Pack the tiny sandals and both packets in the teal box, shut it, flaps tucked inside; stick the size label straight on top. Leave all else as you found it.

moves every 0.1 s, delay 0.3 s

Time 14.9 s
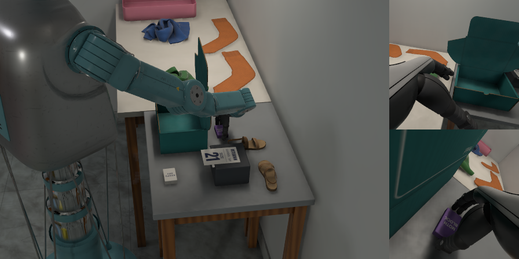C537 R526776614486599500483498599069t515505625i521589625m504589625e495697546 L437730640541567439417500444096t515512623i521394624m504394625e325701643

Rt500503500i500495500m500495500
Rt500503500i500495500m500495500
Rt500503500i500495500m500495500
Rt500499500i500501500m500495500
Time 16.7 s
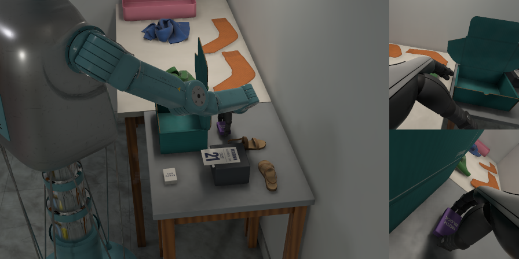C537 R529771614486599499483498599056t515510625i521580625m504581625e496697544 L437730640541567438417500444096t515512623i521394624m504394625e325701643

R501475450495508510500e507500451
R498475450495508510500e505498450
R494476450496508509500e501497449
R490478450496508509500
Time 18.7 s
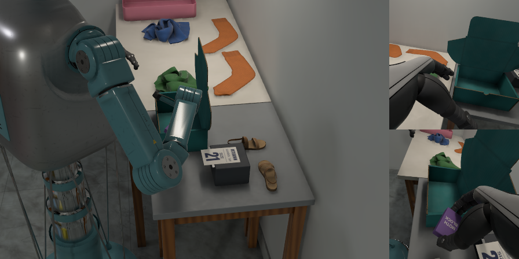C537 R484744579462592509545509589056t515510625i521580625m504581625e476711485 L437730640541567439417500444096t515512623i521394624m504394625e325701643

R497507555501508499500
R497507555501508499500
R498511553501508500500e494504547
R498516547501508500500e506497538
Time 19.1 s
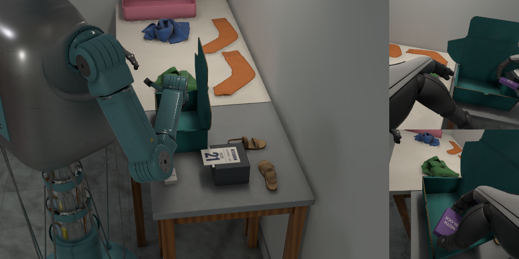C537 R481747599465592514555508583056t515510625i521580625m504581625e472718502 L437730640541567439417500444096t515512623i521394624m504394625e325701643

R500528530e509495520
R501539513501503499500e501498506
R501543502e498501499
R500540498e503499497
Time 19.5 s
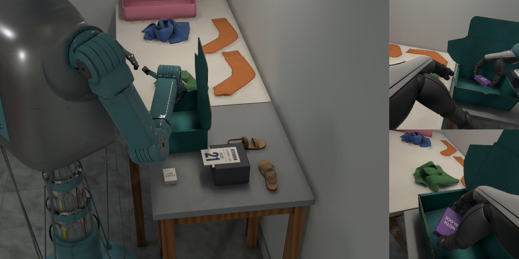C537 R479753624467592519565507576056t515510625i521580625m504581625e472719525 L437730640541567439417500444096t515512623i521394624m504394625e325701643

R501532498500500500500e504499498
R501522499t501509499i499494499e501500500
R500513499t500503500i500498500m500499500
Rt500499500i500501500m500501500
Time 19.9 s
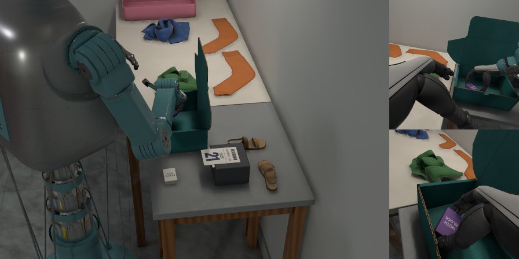C537 R479769626468593520566507575056t515510625i521580625m504581625e472719525 L437730640541567439417500444096t515512623i521394624m504394625e325701643

Rt500499500m500502500
R501501500t500499500i500502500m500502500
Rt500498500i500503500m500503500
Rt500496500i500506500m500507500
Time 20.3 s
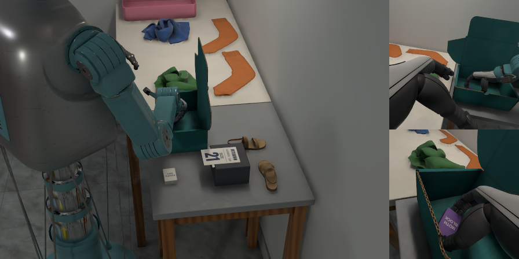C537 R479774625468593520566507575057t515509624i521581625m504581625e472719525 L437730640541567439417500444096t515512623i521394624m504394625e325701643

Rm500508500
Rt500499500m500508500
Rt500499500i500503500m500507500
Rm499506500
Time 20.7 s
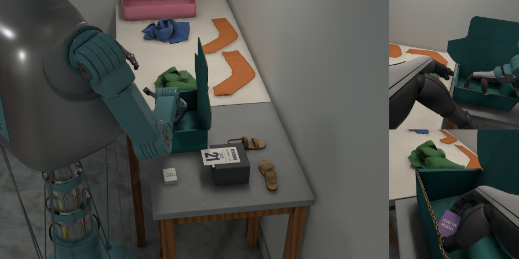C537 R479774625468593520566506575064t515506625i521586625m504585625e472719525 L437730640541567439417500444096t515512623i521394624m504394625e325701643

R500494500t500501500i499500500m499503500
R500481500i500499500
R500465500m500497501
R500452499m500496500
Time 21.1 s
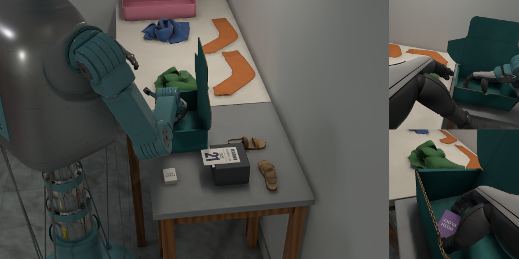C537 R479774625468593520566506575071t515504624i521589625m504591625e472719525 L437730640541567439417500444096t515512623i521394624m504394625e325701643

R501451491503501501500t500504500i500495500m500495500
R503461474508504504500m500495500
R504475456511507506500t500504500i500495500m500495500
R506486445514508506500t500504500i500497500m500495500
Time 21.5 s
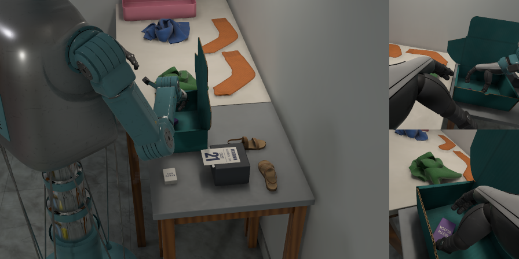C537 R479761625468593520566506575069t515505624i521588625m504590625e474718524 L437730640541567438417500444096t515512623i521394624m504394625e325701643

R507493442514509506500m500499500
R508498441513510505500t500501500m500499500
R508501442511510504500t500502500i500498500m500499500
R508504442508510502500t500506500i500496500m500497500
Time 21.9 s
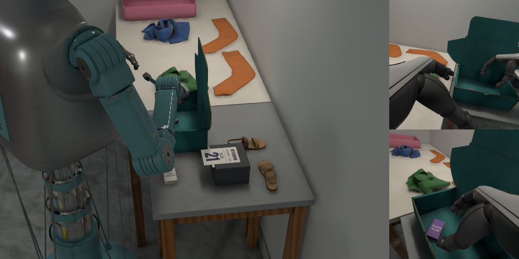C537 R482748607465585540573499568058t515510624i521582625m504583625e472717495 L437730640541567438417500444096t515512623i521394624m504394625e325701643

R507508442505512501500t500501500i500501500m500499500
R505514443502514500500i500502500
R501519446498516498500i500502500
R497525449493518497500
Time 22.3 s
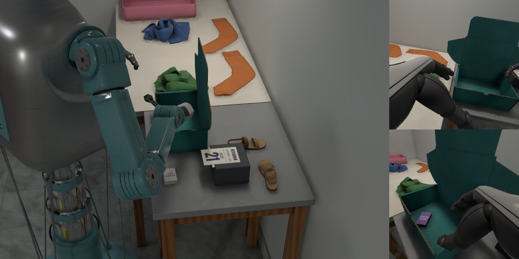C537 R485747586467577555581494558054t516513625i521580625m504582625e465709474 L437730640541567438417500444096t515512623i521394624m504394625e325701643

R492529454490519497500
R488530462489519497500
R486527471489517498500
R488521479490514499500e451498524
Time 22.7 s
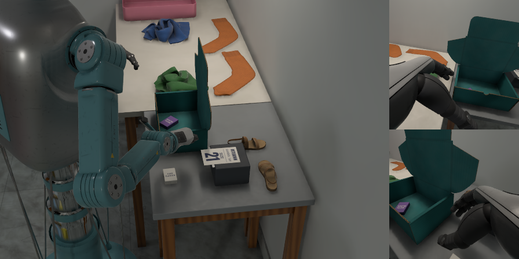C537 R486756561484580558593493535054t515512625i521582625m504582625e435701462 L437730640541567438417500444096t515512623i521394624m504394625e325701643

R492513487493509499500e470498517
R496506495e486500509
hold
hold
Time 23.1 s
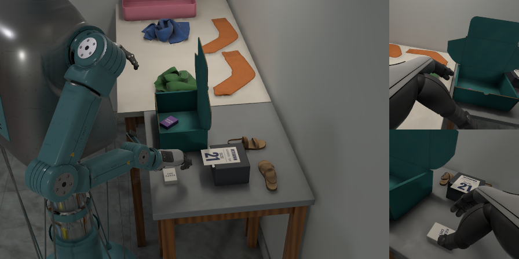C537 R482765550497587549599494516055t515512625i521582625m504582625e417701469 L437730640541567439417500444096t515512623i521394624m504394625e325701643

hold
R500511507
R501521513500501500500t500502500i500498500m500497500
R501522513t500504500m500499500
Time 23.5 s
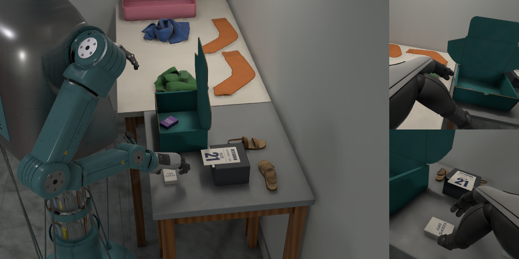C537 R482767549499588547599494513055t515512625i521582625m504582625e413701471 L437730640541567439417500444096t515512623i521394624m504394625e325701643

R500517508t500502500i500498500m500498500
R500509503t500503500i500498500
R500503501t500499500i500499500
hold
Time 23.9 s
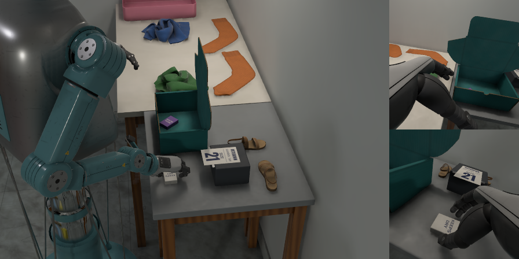C537 R482775553500588547599494512050t516515625i521580625m504580625e413706478 L437730640541567439417500444096t515512623i521394624m504394625e325701643

Rt500504500i500495500m500495500
hold
Ri500495500
Rt499504500i500495500m500495500
Rt499504500i500495500m500495500
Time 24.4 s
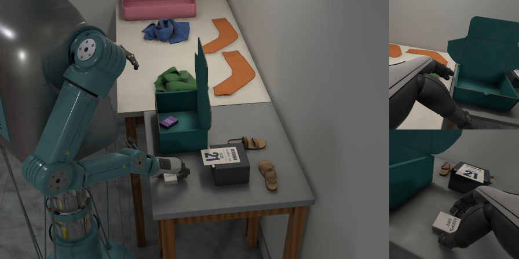C537 R482775554500588547599493512044t516517625i521576625m504577625e413706479 L437730640541567439417500444096t515512623i521394624m504394625e325701643

Rt500504500i500495500
Rt500499500i500500499m500495500
Rm500495500
Rt500502499i500498499m500501500
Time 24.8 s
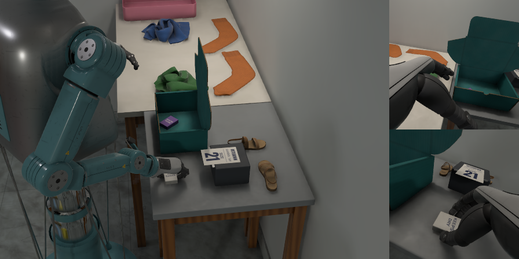C537 R482775554500588547599493512038t515520625i521572626m504574625e413706479 L437730640541567439417500444096t515512623i521394624m504394625e325701643

Rt500508499i500495500m500500499
Rt501513498i500492499m500499499
Rt501514498i500491499m500497500
hold
Rm500496499
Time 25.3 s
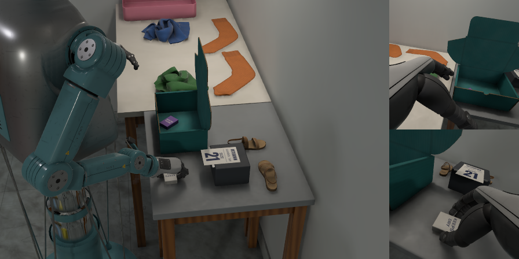C537 R482775554500588547599493512038t515519624i521571625m504572625e413706479 L437730640541567438417500444096t515512623i521394624m504394625e325701643

Ri499491498
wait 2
R500488494
R501474491500499500500
R503465503502494498500t501509499i500493499m500498500
R503464520504488496500
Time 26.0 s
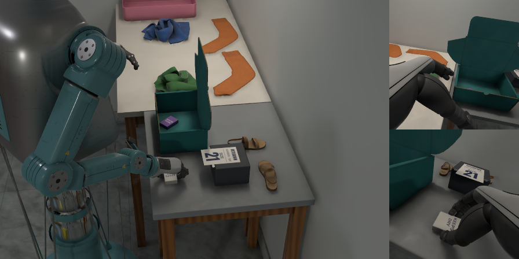C537 R482775553500588547599494512035t515521625i521571625m504572625e412705477 L437730640541567438417500444096t515512623i521394624m504394625e325701643

R504466533504485496500
R505469541503485496500t501510498
R504474545501485496500t501511497i499492498
R502478548499485497500t501512497i499491498m500497499e547523516
